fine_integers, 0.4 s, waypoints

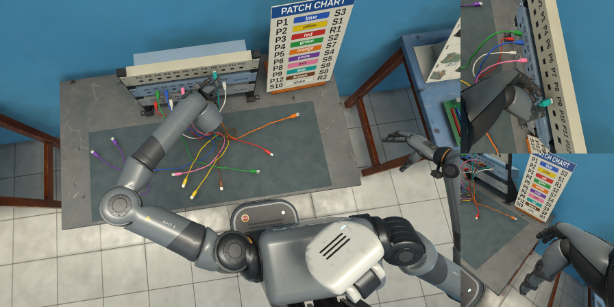R 309 -420 224, -7 29 -95, 98 18 -2, 96, tips 17 -13 122, 29 106 123, 6 107 125, -18 107 121. L 651 192 290, 74 -58 -33, -23 -68 70, 22, tips 17 -29 124, 26 -70 126, 6 -65 124, -13 -40 67. Base. Camera 186 198 1196, 21 -3 -98, -15 -99 0
30881,-41997,22358,-18484,-22115,-2647,9600,1689,-1281,12190,2907,10606,12346,560,10710,12458,-1798,10693,12104,65072,19220,28991,20600,1676,10818,2245,1682,-2861,12383,2564,-7049,12569,560,-6463,12444,-1311,-4035,6672,0,0,0

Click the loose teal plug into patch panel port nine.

30970,-41873,22369,-18523,-22121,-2684,9600,1682,-1267,12195,2905,10594,12350,560,10697,12462,-1797,10676,12109,64623,19087,28934,23564,-75,13706,2097,1678,-2864,12384,2548,-6478,12448,560,-6452,12447,-1338,-4083,6516,-20,0,11
